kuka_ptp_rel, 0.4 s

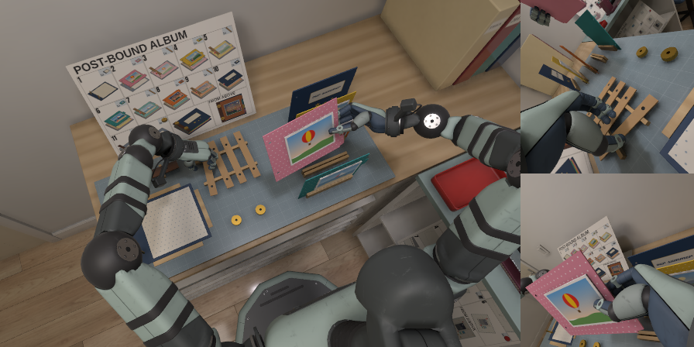R joints 167 19 -34 123 -68 -18 40, 436 -182 260, -4 98 -18, 95 -2 -32, 0, tips 13 33 104, 18 46 106, 3 46 105, -10 48 103. L joints 124 20 31 75 -2 -59 -93, 548 107 75, -1 -1 -100, 15 99 -1, 26, tips 12 -20 104, 20 -59 106, 6 -59 106, -8 -34 55. Torso joints 637. Base. Camera 154 119 952, 33 -15 -93, -40 -92 1

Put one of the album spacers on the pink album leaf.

R: PTP_REL {A1 -0.01, A2 0.06, A3 -0.05, A4 -0.03, A5 -0.02, A6 -0.05, A7 -0.02}
L: PTP_REL {A1 -2.24, A2 -1.12, A3 0.38, A4 -0.97, A5 -0.60, A6 1.34, A7 -0.04}
L: GRIP(26.6)
